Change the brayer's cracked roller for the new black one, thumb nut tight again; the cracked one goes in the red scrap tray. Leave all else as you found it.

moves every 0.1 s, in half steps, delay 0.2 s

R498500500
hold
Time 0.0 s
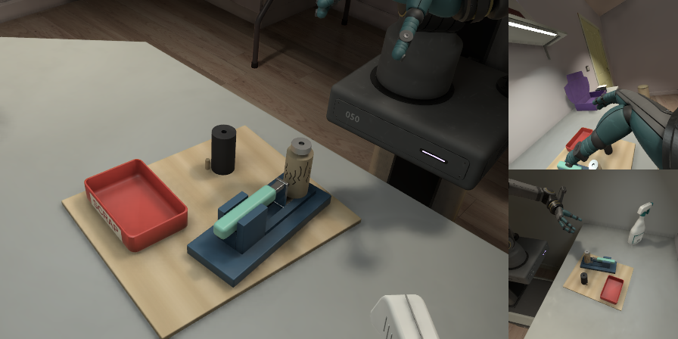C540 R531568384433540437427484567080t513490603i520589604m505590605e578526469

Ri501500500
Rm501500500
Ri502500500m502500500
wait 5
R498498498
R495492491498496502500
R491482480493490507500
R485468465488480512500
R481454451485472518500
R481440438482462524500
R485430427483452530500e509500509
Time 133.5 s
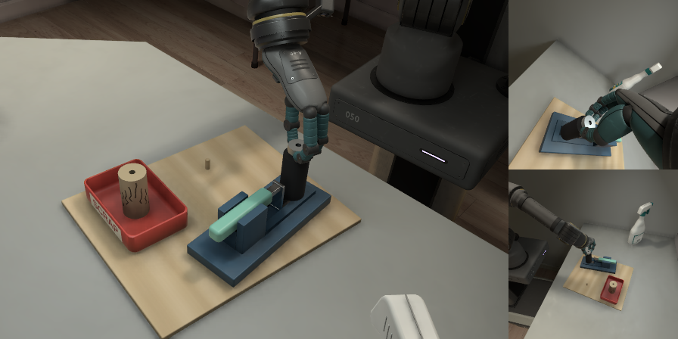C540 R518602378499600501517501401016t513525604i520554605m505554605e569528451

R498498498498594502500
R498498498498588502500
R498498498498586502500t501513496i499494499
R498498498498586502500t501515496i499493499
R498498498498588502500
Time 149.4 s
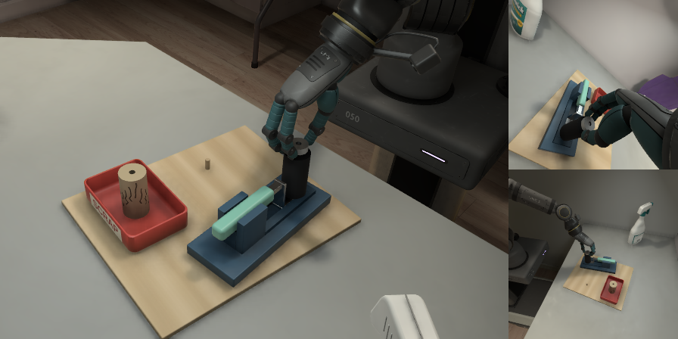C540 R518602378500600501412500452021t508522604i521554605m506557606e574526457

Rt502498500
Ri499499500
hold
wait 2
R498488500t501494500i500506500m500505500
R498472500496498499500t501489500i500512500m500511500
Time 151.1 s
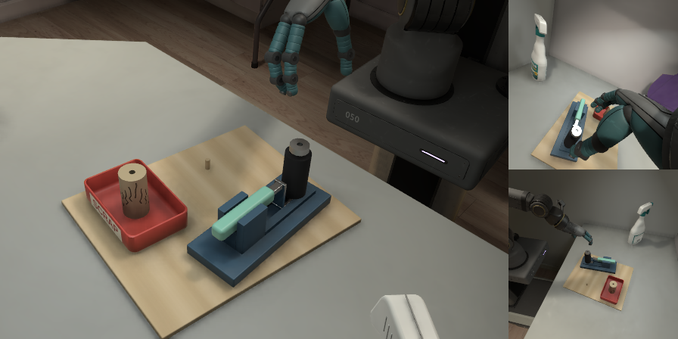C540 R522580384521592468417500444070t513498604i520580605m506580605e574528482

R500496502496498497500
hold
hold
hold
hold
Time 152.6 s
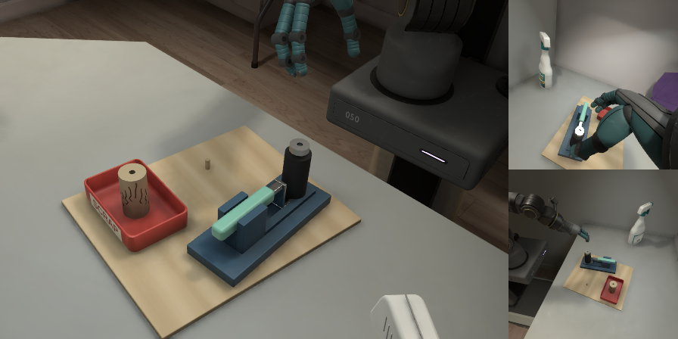C540 R523578385526590464419500442070t513498604i520580605m506580605e574529485

done
